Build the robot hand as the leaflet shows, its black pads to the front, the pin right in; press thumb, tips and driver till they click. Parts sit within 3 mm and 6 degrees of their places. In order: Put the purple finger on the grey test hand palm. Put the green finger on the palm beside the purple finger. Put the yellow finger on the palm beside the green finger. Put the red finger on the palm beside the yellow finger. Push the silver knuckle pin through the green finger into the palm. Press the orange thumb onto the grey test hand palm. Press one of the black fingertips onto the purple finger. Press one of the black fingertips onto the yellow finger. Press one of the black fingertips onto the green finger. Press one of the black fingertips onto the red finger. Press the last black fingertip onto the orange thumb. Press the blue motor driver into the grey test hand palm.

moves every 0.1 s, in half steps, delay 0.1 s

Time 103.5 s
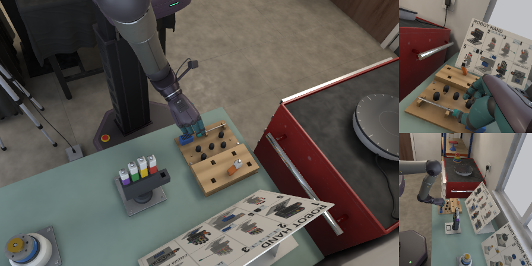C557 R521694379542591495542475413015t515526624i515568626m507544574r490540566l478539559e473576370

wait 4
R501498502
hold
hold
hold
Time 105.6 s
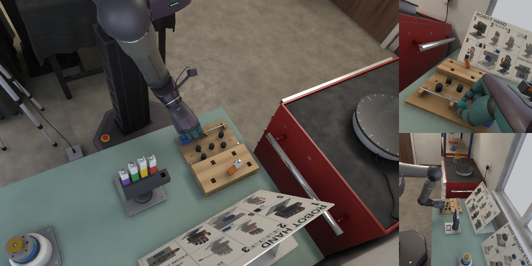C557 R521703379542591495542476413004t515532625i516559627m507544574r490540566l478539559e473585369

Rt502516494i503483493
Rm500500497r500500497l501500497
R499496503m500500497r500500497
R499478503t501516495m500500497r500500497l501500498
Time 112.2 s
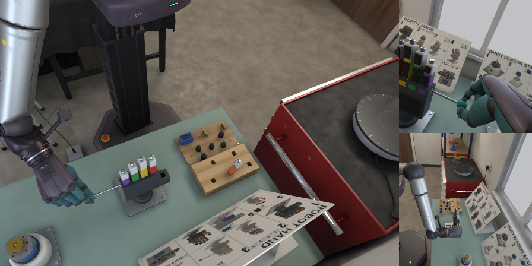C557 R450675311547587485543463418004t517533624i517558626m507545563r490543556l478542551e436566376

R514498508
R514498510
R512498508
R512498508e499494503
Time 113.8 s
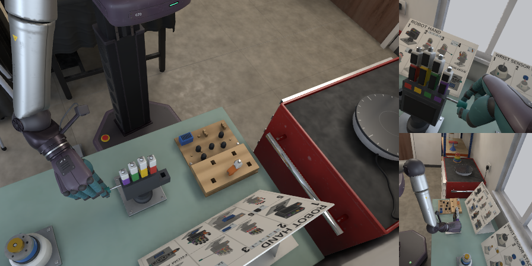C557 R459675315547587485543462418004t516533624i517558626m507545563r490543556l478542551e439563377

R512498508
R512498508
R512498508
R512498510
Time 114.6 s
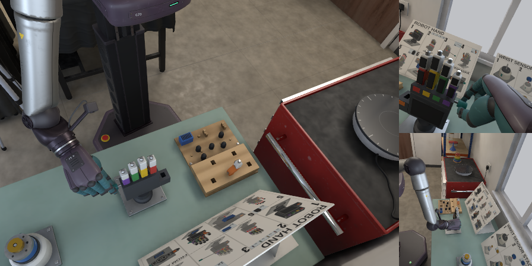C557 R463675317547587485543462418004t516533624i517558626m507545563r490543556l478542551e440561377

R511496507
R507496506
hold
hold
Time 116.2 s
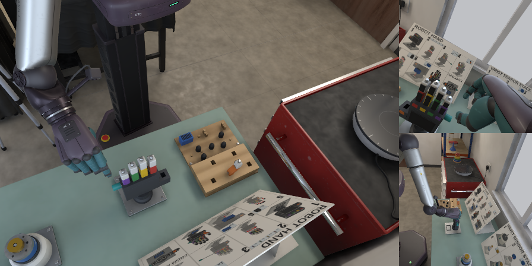C557 R464648323528594481547469417018t516524624i515570625m506543572r490540564l479539557e452533393

R620466543495504534500t500499500m500500502r500500502l500500502
R631490543496504536500
R633510543496506536500
R630524541496506536500
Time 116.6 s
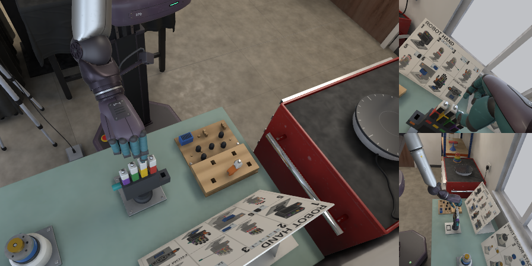C557 R486645329506597477550477417018t515523624i515571625m506543574r490540566l478539559e471524403

R623534538497506533500
R616540536497506533500
R612544531495506532500
R611550529495506532500
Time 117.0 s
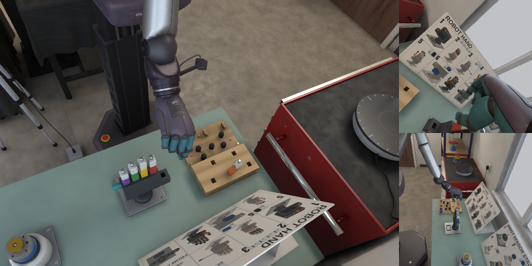C557 R507652336486596476551486415018t515523624i515571625m506543574r490540566l478539559e500528411

R613556529493506533500
R615560528494506534500
R617564527494506534500
R619570527492506535500
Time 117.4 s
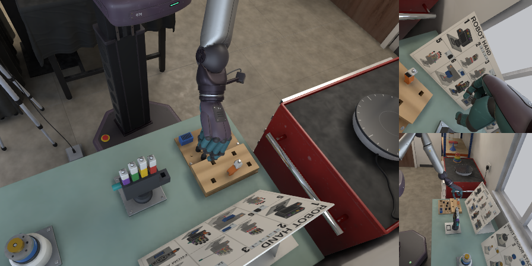C557 R526663341465590475550495413018t515523624i515571625m506543574r490540566l478539559e533548432

R614572526492504531500
R608572526493504526500
R589564522494502519500
R566554518
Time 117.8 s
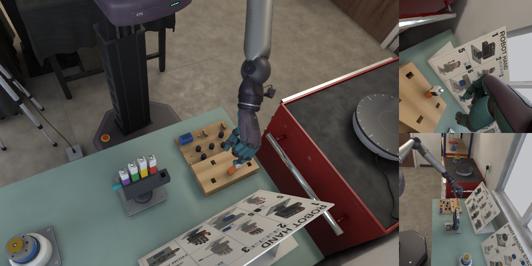C557 R545676346449582472548500412018t515523624i515571625m506543574r490540566l478539559e549583456

R540536511500500504500
R517518505
hold
hold
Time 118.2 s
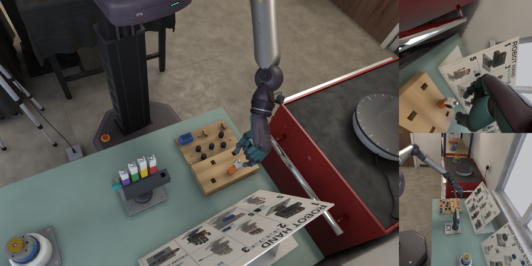C557 R551680347448581472548501412018t515523624i515571625m506543574r490540566l478539559e549591459

R498498501
hold
R498498501
hold
R495498498
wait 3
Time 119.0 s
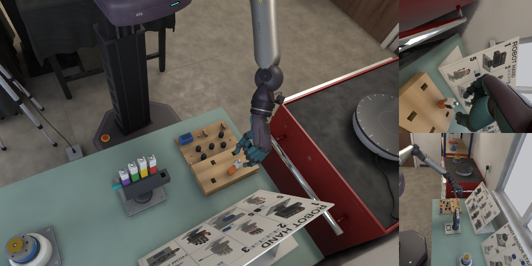C557 R550680347448581472548501412018t515523624i515571625m506543574r490540566l478539559e549590458

hold
R497512499498502501500
R497526499
R497534499497502499500
R496534500497502499500
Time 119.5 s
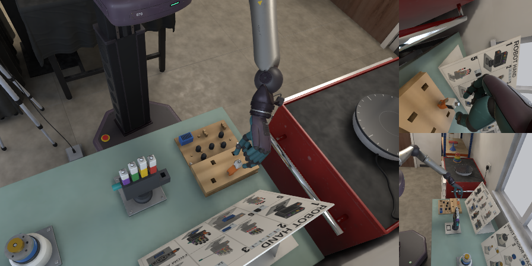C557 R550683346447580472547500412018t515523624i515571625m506543574r490540566l478539559e549595459

R496528500
R496520501t500505500i500496500
R498512501
R498506501
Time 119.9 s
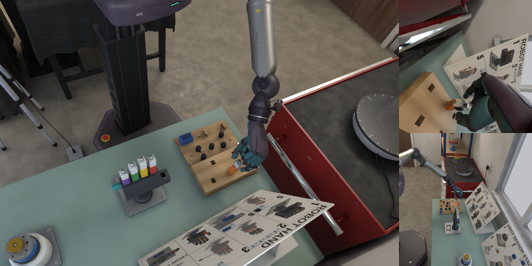C557 R550688346447580472547499412016t516525624i515569625m506543574r490540566l478539559e549599459

Rt500504500i500496500
Rt499504500i500496500
Ri500496500
Rt499504500i500496500
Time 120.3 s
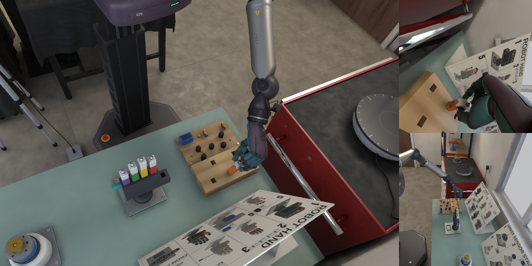C557 R550689346447580472547499412009t515530624i515565625m506543574r490540566l478539559e549600459

Rt500501500i500498500
Rt501507498i501493498m500501499r500500499l501500499
Rt502513496i502487496m500500497r500500497l501500497
R498496501t502515495i502485495
R498482501t501516495i502485495m500500497r500500497
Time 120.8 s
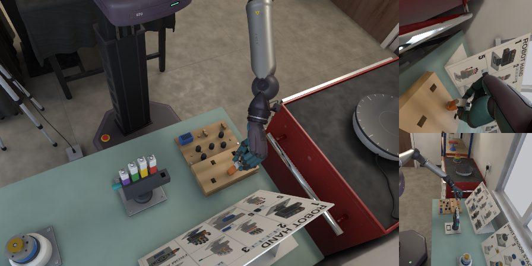C557 R550689346447580472547499412006t515532624i515563625m506543572r490540564l479539558e549600459

R496464501t501515495m500500497r500500497l501500498
R496440500m500500497l501501498
R491422499m500500497r500500497l500501498
R484402497m500500497r500500497l500500498
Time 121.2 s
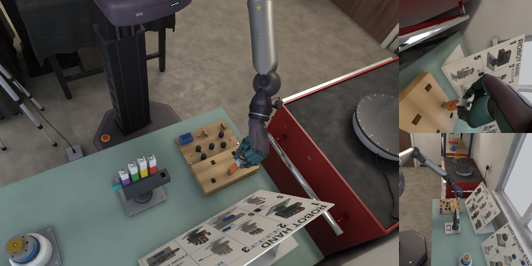C557 R550682346447580472547499412006t515532624i515563625m506543568r490540561l479540555e549592459

R471390496502500499500
R448392492501500497500m500500497r500501497l500501498
R427402487
R404426482501500497500
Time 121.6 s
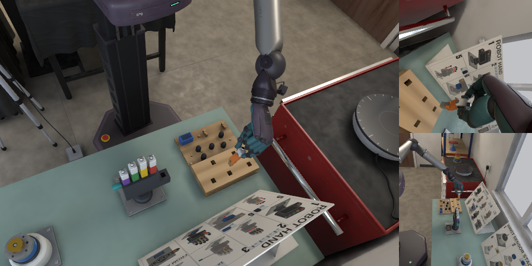C557 R544663345448581472547499412006t515533624i515563625m506544565r490541558l479540553e547572458

R390450479m500501498r499501499l500501499
R379476479
R377496477502500499500
R377512477r500502499
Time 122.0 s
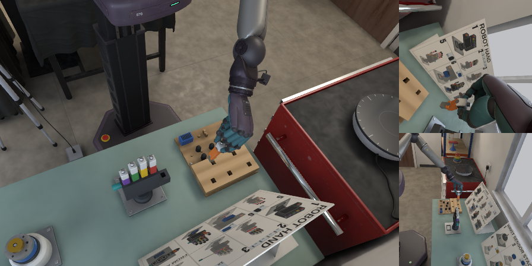C557 R525655341449582472547499412006t515533624i515563625m507544563r490542556l478542551e540556446

R379524479501500497500
R388536480501500497500
R405544484
R434548488501500497500
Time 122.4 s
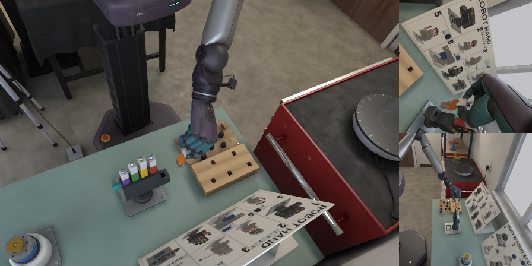C557 R504660337450582473547500412006t515533624i515563625m507545563r490543556l478542551e533550428

R460544496
R482528498
R494512500
hold
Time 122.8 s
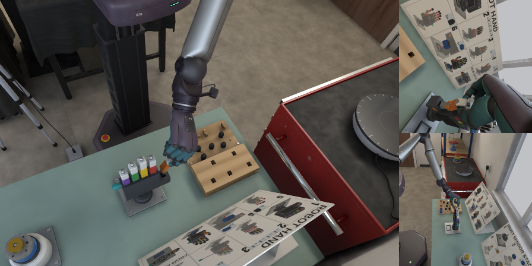C557 R498667336451583474547500412006t515533624i515563625m507545563r490543556l478542551e531553421

hold
hold
R498502501496496500500
R496504501492492501500
hold
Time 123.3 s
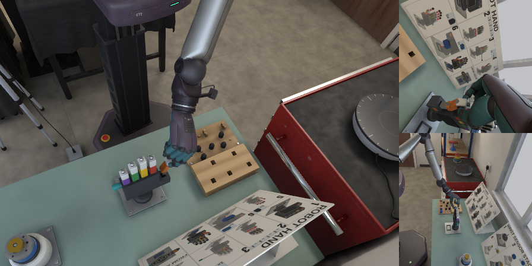C557 R498667336451582472548499412006t515533624i515563625m507545563r490543556l478542551e532554421

hold
R496500501
hold
hold
hold
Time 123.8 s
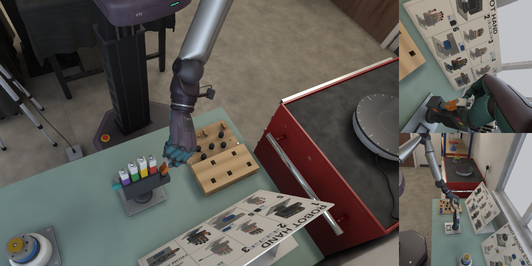C557 R498668336451582469550497413006t515533624i515563625m507545563r490543556l478542551e533555421

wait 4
R498502501
hold
R498506501
R498506501
R497510499
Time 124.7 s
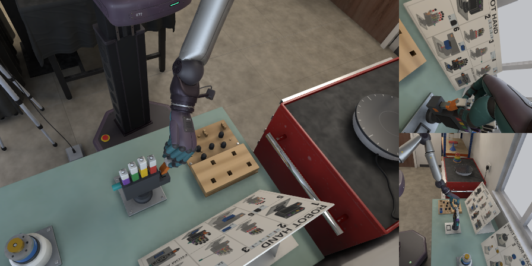C557 R498669336451582469550497413006t515533624i515563625m507545563r490543556l478542551e533556421

R497510499
R498510501
R498510501
R496512501
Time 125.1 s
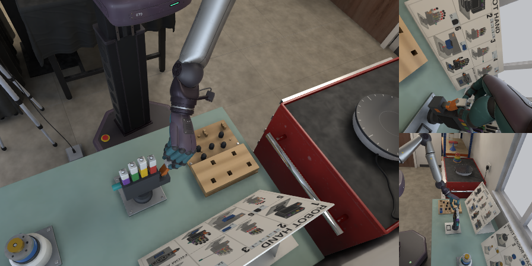C557 R498671336451582469550497413006t515533624i515563625m507545563r490543556l478542551e534558420

R496514501497500499500
R496514501
R499512503
R498510501
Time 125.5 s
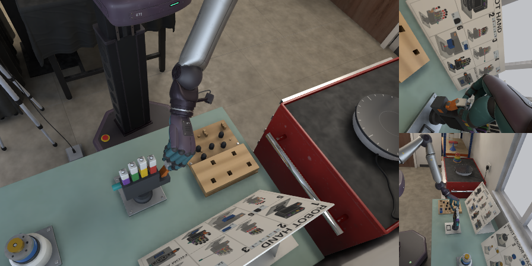C557 R498673336451581468550496413006t515533624i515563625m507545563r490543556l478542551e535560420

hold
hold
hold
R496506501t502518494i504481493
R496510501i504480493
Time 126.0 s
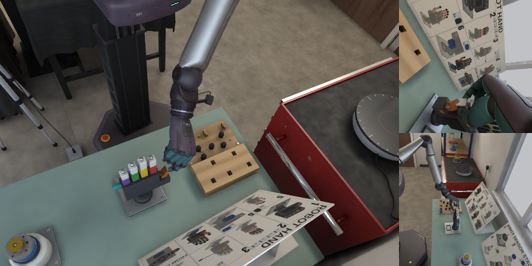C557 R498674336452581468550496413006t515533624i515563625m507545563r490543556l478542551e535561419

R496514501t502519494
R496516501
R494516502
R494516502
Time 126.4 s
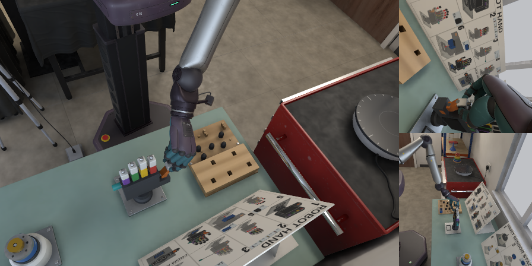C557 R498675336452581468550495413006t514533624i517563625m507545563r490543556l478542551e536563419

hold
Rt505518494
R496506500
R496498500
hold
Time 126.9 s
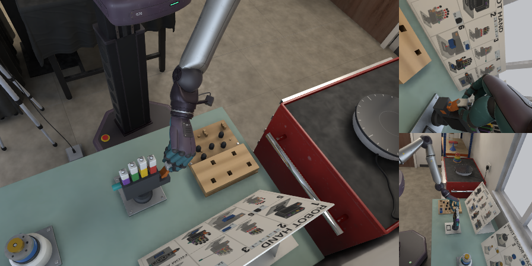C557 R498675336452581468549495413006t514533624i517563625m507545563r490543556l478542551e535562419

R496500501
hold
hold
R496500501t502510497i500490497
Rt499500500i500499500
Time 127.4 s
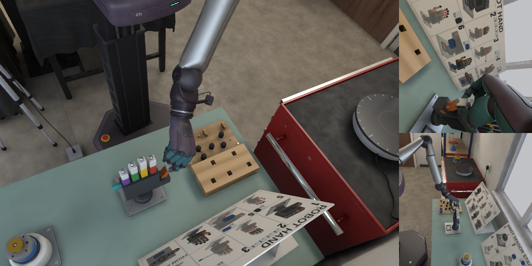C557 R498675336451581468550496413006t515533624i517563625m507545563r490543556l478542551e535562419

Rt500498500i500502500
R499496503t500496500i501504500
R510486511500496500500t501496500i501504500
R524474523502490499500t501500500i501500500
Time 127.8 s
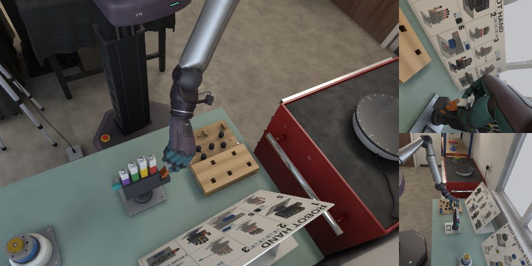C557 R498674337452581468550496414012t515529624i517567625m507545563r490543556l478542551e535561420

R543472542502478499500t500497500i499501500m500499504r500498504l500498502
R555478556502468499500i498501500m500498507r500499503l501498503
R561496567503460501500m500498507r500498507l501498506
R562510571504456500500t500498500m500500506r500500504
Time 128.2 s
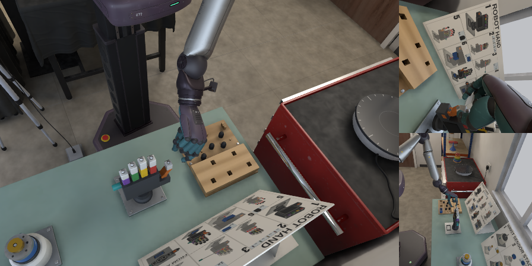C557 R508670345458582461565497424014t515526624i516568626m507543569r490542560l479540554e534554426

R560524570504454500500m500501505r500500504
R557532568504454499500i499500500r500500502l500500502
R553538568504456499500r500500502l500500502
R551542569504456499500
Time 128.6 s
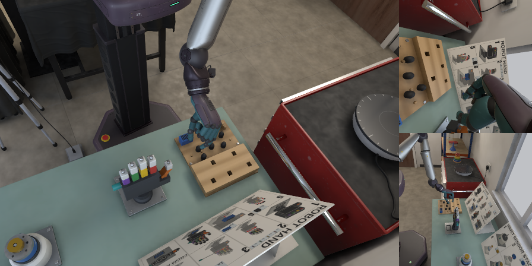C557 R519675357470582452583499445016t515525624i515569626m507543573r490541564l479539558e536554429

R550544567504456499500r500500502
R550546567504454499500r500499501
R550548565504454500500r500499501
R549550563504456500500
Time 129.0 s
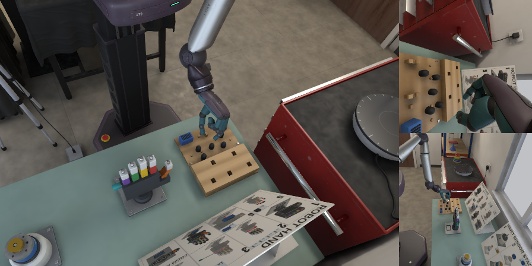C557 R529684369484584448595500470016t515525624i515569626m507543574r490541566l479539559e539561430

R546550560504458499500
R545548558504462499500
R540542549504472499500
R530534540502484499500
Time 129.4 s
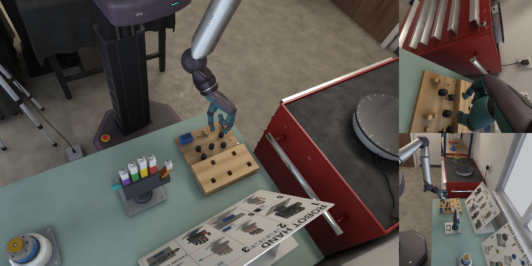C557 R538693380496585447600500493016t515525624i515569626m507543574r490540566l479539559e542569431

R517522523
hold
hold
hold
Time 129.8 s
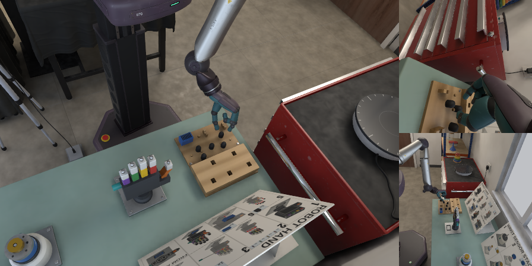C557 R541696382498585447600500496016t515525624i515569626m507543574r490540566l479539559e544571433

R497510499
R497524499500498500500
R496534500
R496534500
R496526500
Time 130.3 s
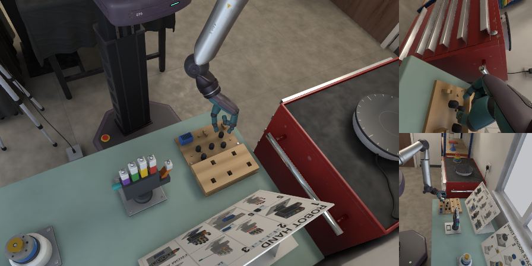C557 R541700382498585447600500497016t515525624i515569626m507543574r490540566l479539559e544577431

R498520501t500504501i500494500
R498512501
Rt500504500i500494500
Rt501506500i501494500
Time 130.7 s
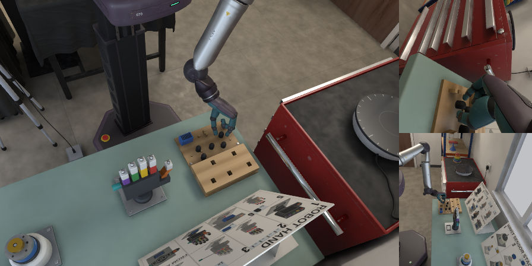C557 R541704382498585447600500497010t515528625i515564626m507543574r490540566l479539559e545580431

Rt500506500i501494500
Rt500505500i501494500
Rt500503498i500495498
Rt501509497i501489496m500500498r500500498l500500499
